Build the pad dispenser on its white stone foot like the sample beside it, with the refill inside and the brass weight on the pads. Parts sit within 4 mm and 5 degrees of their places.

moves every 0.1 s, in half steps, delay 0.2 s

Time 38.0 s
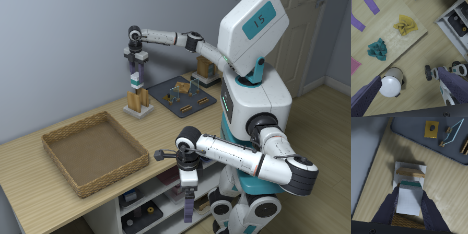C537 R454749658500600500580500441045e528695664 L513728437500600500492500600128e583667410

hold
R500504500
R500508500
R499512502
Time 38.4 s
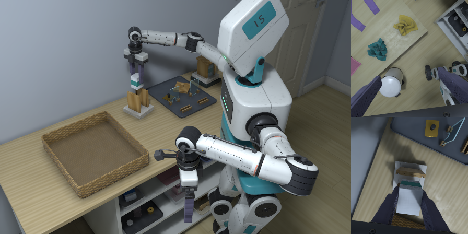C537 R454750658500600500580500441045e528695664 L513728437500600500492500600128e583667410

R499516502
R500520500
R500520500
R500522500
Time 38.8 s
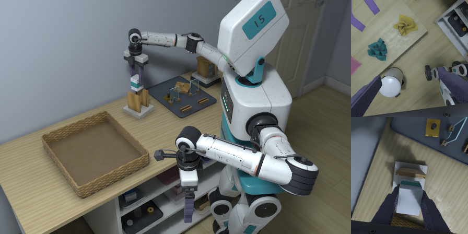C537 R454753658500600500580500441045e528696665 L513728437500600500492500600128e583667410

R498524499
R498532499
R500540500
R500548500
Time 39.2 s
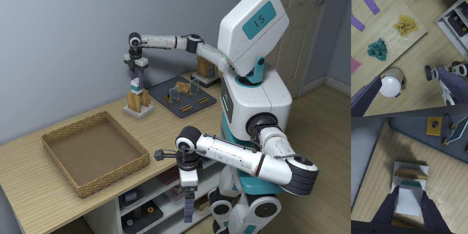C537 R454758658500600500580500441045e528698665 L513728437500600500492500600128e583667410

R500554500
R500558500
R500556500
R500550500
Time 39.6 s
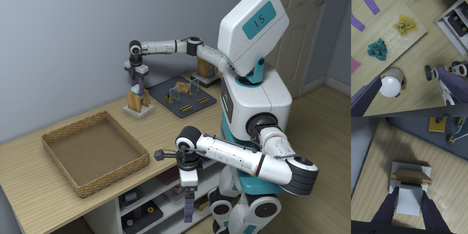C537 R454769658500600500580500441045e529701665 L513728437500600500492500600128e583667410

R500544500
R500534500
R500524500
R500514500
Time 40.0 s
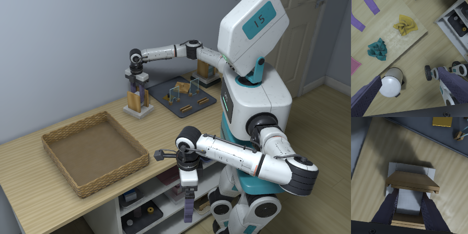C537 R454780658500600500580500441045e528705664 L513728437500600500492500600128e583667410

R500506500
R500502500
hold
hold
